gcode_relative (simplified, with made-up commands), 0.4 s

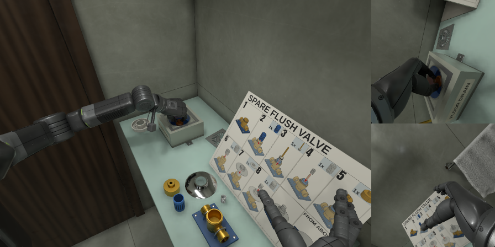R 496 -181 304, 70 71 -2, 71 -70 11, 96, tips 15 -12 123, 21 106 124, 4 106 125, -13 107 122, -28 104 102. L 621 385 69, 31 39 -87, -84 54 -6, 5, tips 15 -32 124, 16 -59 126, 6 -45 63, -10 -43 56, -22 -42 51. Base. Camera 240 -248 636, 43 66 -62, 81 -59 -7

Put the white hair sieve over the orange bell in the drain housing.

T2 G91 G1 X0.7 Y-0.5 Z0.4 A0.0 B0.0 C0.0 S12.5
T2 M100 (thumb) -0.2 4.3 0.1
T2 M100 (index) -1.0 -6.5 0.1
T2 M100 (middle) 0.0 1.0 4.1
T2 M100 (ring) 0.1 2.3 4.2
T2 M100 (little) 0.7 3.1 2.3
